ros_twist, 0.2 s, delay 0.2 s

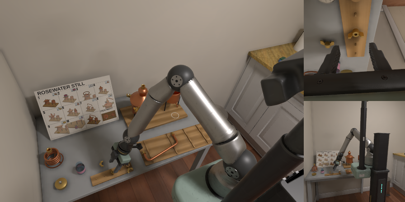R 359 397 74, -3 42 -91, -100 -8 0, 52. Base. Camera -132 495 1038, 62 -35 -70, -41 -91 9

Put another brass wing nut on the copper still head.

twist: {linear: {x: 0.000, y: 0.000, z: 0.000}, angular: {x: 0.00, y: 0.00, z: 0.00}}
gripper: {position: 0.052}
cmd_vel: {linear: {x: 0.000, y: 0.000}, angular: {z: 0.00}}
